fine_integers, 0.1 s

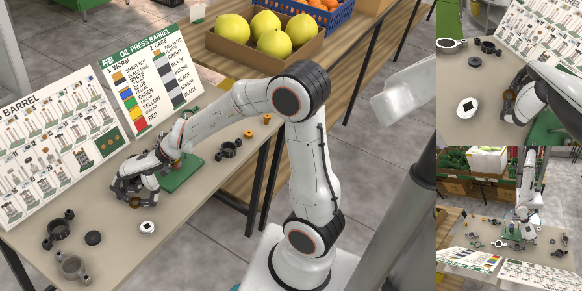R 577 9 -3, -4 24 -97, 98 18 0, 16, tips 24 40 154, 24 92 156, 9 62 95, -14 57 85, -30 57 77. Base. Camera 73 635 959, 27 -69 -67, -91 -41 6
57672,942,-292,-18823,-22630,-2316,1584,2443,3983,15397,2438,9227,15593,896,6167,9480,-1389,5744,8476,-3028,5730,7663,0,0,0

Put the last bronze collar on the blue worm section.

57643,957,130,-18819,-22604,-2297,118,2542,5472,14928,2652,7760,15012,896,6213,9081,-1395,5814,8199,-3023,5825,7365,16,4,4
